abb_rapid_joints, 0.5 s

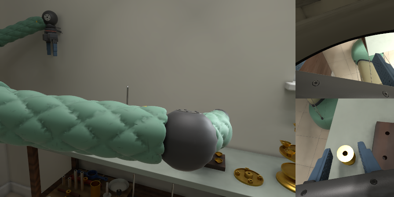R joints 87 50 -99 76 -49 99 -117, 794 -367 80, -55 44 -71, 63 78 0, 48. L joints 125 81 -95 115 -72 114 -142, 562 521 431, 0 0 -100, 0 -100 0, 110. Torso joints 611. Base. Camera 150 -852 500, 65 72 -24, 75 -66 6
T_ROB_R: MoveAbsJ [87.1,50.3,-99.4,75.6,-49.1,98.8,-117.2], vmax, fine, tool0;
T_ROB_R: g_MoveTo 48.1;
T_ROB_L: MoveAbsJ [125.3,80.6,-95.3,114.9,-71.6,113.8,-142.0], vmax, fine, tool0;
T_ROB_L: g_MoveTo 110.0;
Set_torso [611.2];
Set_base [0.0,0.0,0.0];

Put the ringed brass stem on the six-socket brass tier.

T_ROB_R: MoveAbsJ [85.2,49.5,-100.7,74.5,-49.8,96.7,-119.2], vmax, fine, tool0;
T_ROB_L: MoveAbsJ [125.5,80.5,-95.2,114.8,-71.4,114.1,-142.0], vmax, fine, tool0;
Set_torso [607.8];
